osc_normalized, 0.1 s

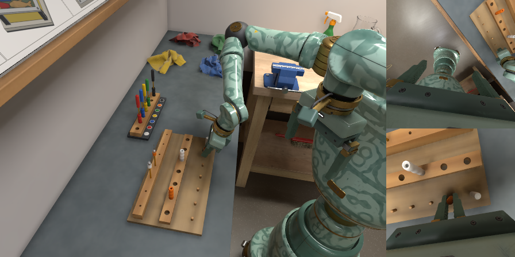R 400 -333 892, 29 -20 -94, -57 -82 0, 13. L 349 -3 1199, 0 0 -100, 0 -100 0, 110. Base. Camera 737 231 1587, -33 -67 -67, -91 41 4

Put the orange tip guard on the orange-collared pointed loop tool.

[0.001, -0.002, 0.059, 0.000, 0.000, 0.000, 1.00, 0.000, 0.000, 0.000, 0.000, 0.000, 0.000, -1.00, 0.000, 0.000, 0.000]
